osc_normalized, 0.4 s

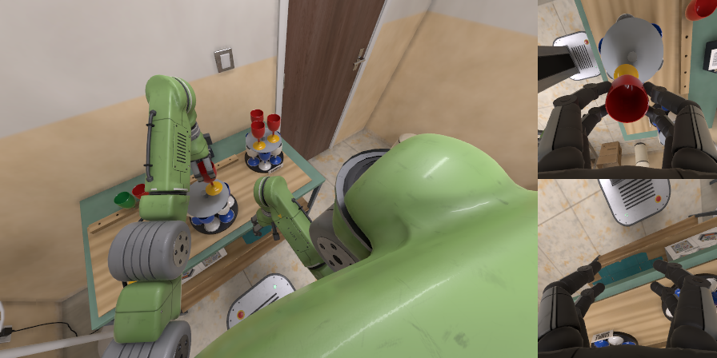R 284 -186 955, 0 1 -100, 38 93 0, 72, tips 18 -44 146, 18 44 147, -18 43 147, -18 -44 147. L 509 -82 1141, 0 0 -100, 97 -25 0, 41, tips 19 28 146, 18 -29 145, -18 -29 146, -18 28 145. Base. Camera 91 -44 1608, 47 -33 -82, -57 -82 0

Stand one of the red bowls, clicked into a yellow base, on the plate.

[0.000, 0.003, 0.000, 0.000, 0.000, 0.000, -0.15, 0.000, 0.000, 0.000, 0.000, 0.000, 0.000, 0.000, 0.000, 0.000, 0.000, 0.000, 0.000, 0.002, -0.008, -0.210, 0.000, 0.000, 0.000, 0.60, 0.000, 0.000, 0.000, 0.000, 0.000, 0.000, 0.000, 0.000, 0.000, 0.000, 0.000, 0.000, 0.000, 0.000, 0.000]
